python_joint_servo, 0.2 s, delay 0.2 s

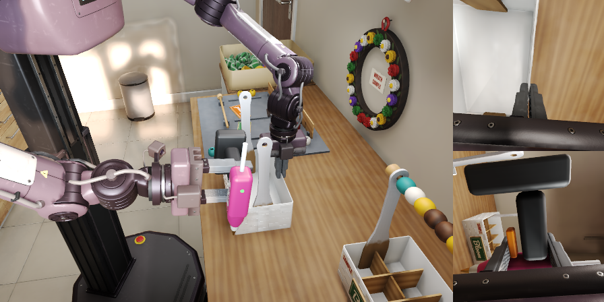R joints 53 74 -119 112 55 -5 -29, 485 -248 291, 91 38 -15, 14 4 99, 50. L joints 61 1 -89 38 -67 -18 53, 535 35 88, 0 0 -100, 94 34 0, 2. Torso joints 888. Base. Camera 569 -671 656, -20 79 -57, 98 22 -5
right.servo_j([0.920, 1.292, -2.083, 1.957, 0.964, -0.081, -0.498])
right.gripper.move(0.050)
left.servo_j([1.065, 0.019, -1.549, 0.664, -1.165, -0.311, 0.920])
left.gripper.move(0.002)
torso.move(0.888)
base.move(0.000, 0.000, 0.000)

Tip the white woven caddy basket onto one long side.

right.servo_j([0.919, 1.293, -2.083, 1.958, 0.965, -0.080, -0.496])
right.gripper.move(0.048)
left.servo_j([1.064, 0.029, -1.547, 0.680, -1.168, -0.314, 0.925])
left.gripper.move(0.000)
